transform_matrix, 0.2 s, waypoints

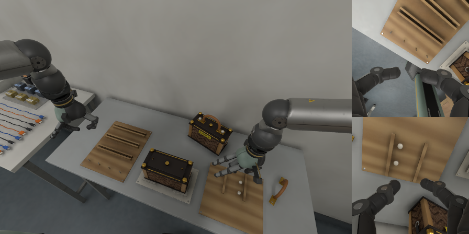R 417 -222 150, -3 0 -100, -8 100 1, 29, tips 0 -24 145, 23 101 131, 0 23 146, -23 102 129. L 484 402 252, 0 0 -100, 27 -96 0, 25, tips 0 22 129, 23 -98 133, 0 -21 131, -23 -103 129. Base. Camera 134 8 760, 66 6 -75, 9 -100 0
right matrix: -0.996 -0.080 -0.025 0.417 -0.081 0.997 0.003 -0.222 0.025 0.005 -1.000 0.150; gripper: 0.029; thumb: 0.000 -0.024 0.145; index: 0.023 0.101 0.131; middle: 0.000 0.023 0.146; ring: -0.023 0.102 0.129
left matrix: 0.964 0.266 0.001 0.484 0.266 -0.964 0.000 0.402 0.001 0.001 -1.000 0.252; gripper: 0.025; thumb: 0.000 0.022 0.129; index: 0.023 -0.098 0.133; middle: 0.000 -0.021 0.131; ring: -0.023 -0.103 0.129
base: 0.000 0.000 0.000

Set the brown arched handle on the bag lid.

right matrix: -0.990 0.137 -0.016 0.414 0.137 0.991 0.000 -0.284 0.016 -0.003 -1.000 0.146; index: 0.023 0.103 0.129; ring: -0.023 0.102 0.130
left matrix: 0.964 0.266 0.002 0.484 0.266 -0.964 -0.001 0.402 0.001 0.002 -1.000 0.253; gripper: 0.026; index: 0.023 -0.102 0.129; ring: -0.023 -0.102 0.129
